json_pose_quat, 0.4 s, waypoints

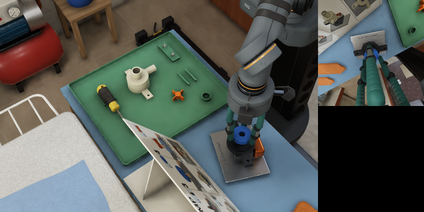R 487 339 934, 1 0 -100, 18 -98 0, 48. Base. Camera 933 727 1862, -28 -51 -81, -83 55 -6
{"arm": {"position": [0.487, 0.339, 0.934], "rotation": [0.000, 0.996, 0.090, 0.003], "gripper": 0.048}, "base": [0.000, 0.000, 0.000]}

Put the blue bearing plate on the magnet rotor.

{"arm": {"position": [0.486, 0.339, 0.909], "rotation": [0.005, 0.996, 0.089, 0.005], "gripper": 0.038}}
